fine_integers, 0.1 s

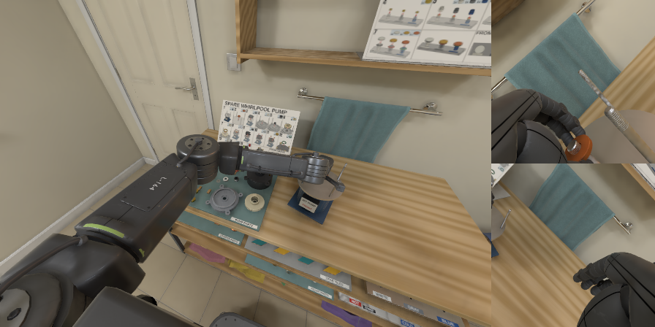R 419 -385 383, 0 0 -100, 100 0 0, 81, tips 13 -10 103, 18 89 104, 3 90 105, -11 90 102, -24 88 86. L 621 -117 178, 31 -15 -94, -88 31 -35, 20, tips 13 -23 104, 21 -56 105, 5 -56 105, -8 -35 48, -18 -34 44. Base. Head 18 42. Camera 133 24 611, 71 23 -67, 31 -95 0
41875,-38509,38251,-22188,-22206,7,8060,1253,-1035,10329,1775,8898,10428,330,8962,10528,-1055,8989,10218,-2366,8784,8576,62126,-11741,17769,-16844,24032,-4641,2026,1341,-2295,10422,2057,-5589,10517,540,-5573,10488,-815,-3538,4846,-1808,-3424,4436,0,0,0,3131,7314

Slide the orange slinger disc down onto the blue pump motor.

41861,-38507,38248,-22196,-22217,4,8060,1252,-1034,10330,1776,8898,10428,330,8961,10529,-1056,8989,10218,-2366,8784,8577,62137,-11663,17088,-16840,24023,-4640,552,1377,-2945,10298,1902,-5080,10366,524,-5148,10334,-819,-3550,4823,-1784,-3426,4434,-4,-8,0,3128,7315
